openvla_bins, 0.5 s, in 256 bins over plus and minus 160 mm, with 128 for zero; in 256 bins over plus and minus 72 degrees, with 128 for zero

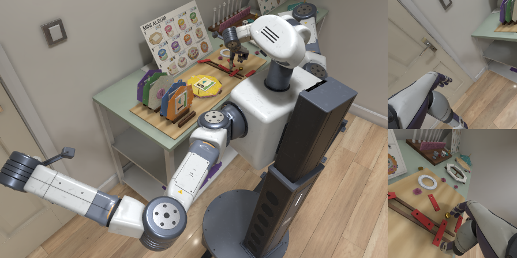R 221 -347 1508, -1 69 72, 64 -55 54, 69, tips 15 5 124, 24 89 126, 7 89 125, -10 41 66, -22 39 60. L -420 158 812, -1 69 72, 58 59 -55, 96, tips 15 12 123, 21 -106 124, 4 -106 125, -13 -107 122, -28 -104 102. Base. Camera 925, 1 -69 -72

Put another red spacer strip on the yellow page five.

127 147 148 128 128 128 184 128 128 128 128 128 128 128 128 128 128 128 128 128 128 128 128 128 128 128 128 128 255 128 128 128 128 128 128 128 128 128 128 128 128 128 128 128 128 128 128
